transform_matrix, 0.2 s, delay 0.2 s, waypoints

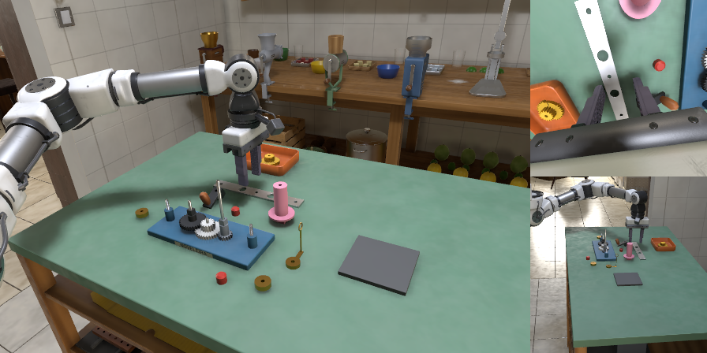R 739 -186 59, 0 1 -100, -98 18 0, 44. Base. Camera 51 -495 458, 82 33 -47, 34 -94 -6
matrix: -0.177 -0.984 -0.002 0.739 -0.984 0.177 0.009 -0.186 -0.008 0.003 -1.000 0.059; gripper: 0.044
base: 0.000 0.000 0.000

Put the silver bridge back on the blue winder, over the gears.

matrix: -0.186 -0.983 0.005 0.755 -0.983 0.186 0.000 -0.192 -0.001 -0.005 -1.000 0.036
